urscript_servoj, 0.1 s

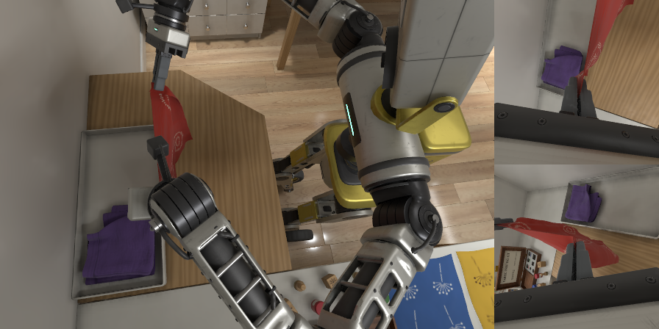R joints 93 51 -73 96 -70 64 -157, 521 -120 1172, 31 67 -67, 47 -73 -50, 3. L joints 106 42 -81 95 94 -85 -34, 516 143 1175, 36 -22 -91, -93 -5 -36, 2. Torso joints 447. Base. Camera 397 251 1688, -11 -31 -94, -99 8 8
servoj([1.6276, 0.8869, -1.2808, 1.6716, -1.2270, 1.1108, -2.7483]) # right
rq_move(249) # right
servoj([1.8523, 0.7290, -1.4161, 1.6589, 1.6449, -1.4873, -0.5940]) # left
rq_move(251) # left
set_torso([0.447])
set_base([0.000, 0.000, 0.0000])

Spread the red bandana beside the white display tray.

servoj([1.6330, 0.9038, -1.2801, 1.7072, -1.1932, 1.1746, -2.7291]) # right
rq_move(255) # right
servoj([1.8535, 0.7567, -1.4102, 1.7401, 1.6653, -1.5190, -0.5343]) # left
rq_move(255) # left
set_base([0.000, 0.000, -0.0001])
